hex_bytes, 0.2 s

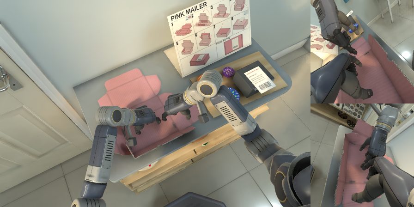R 36 826 358, 7 100 -3, -100 6 -1, 51, tips 15 2 125, 15 91 125, 7 44 74, -10 40 66, -22 39 59. L -76 869 339, 1 100 0, -88 0 -47, 49, tips 16 -4 124, 15 -92 126, 6 -44 74, -10 -40 66, -21 -39 60. Base. Camera 915, -5 89 46, 100 6 0

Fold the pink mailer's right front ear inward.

93367E83186F85AB2D7668008008007FF8038018008008008008008008008008007FE7FF894800800800A4C8017428038018B28038038007E08018047E17FD8007E6800800800
